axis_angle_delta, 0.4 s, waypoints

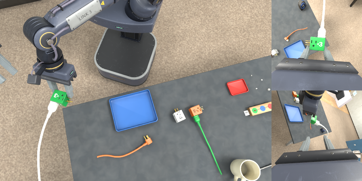R 665 -98 378, 35 75 -55, 72 16 68, 48. L 652 54 302, 42 10 -90, 4 -100 -9, 44. Camera 750 348 936, -27 -10 -96, -31 95 -1

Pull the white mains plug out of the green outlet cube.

right position: 0.0 0.0 0.0; rotation: -0.33 0.28 -0.90 0.1
left position: 0.7 -0.1 1.0; rotation: 0.25 -0.21 -0.94 17.7; gripper: 3.5
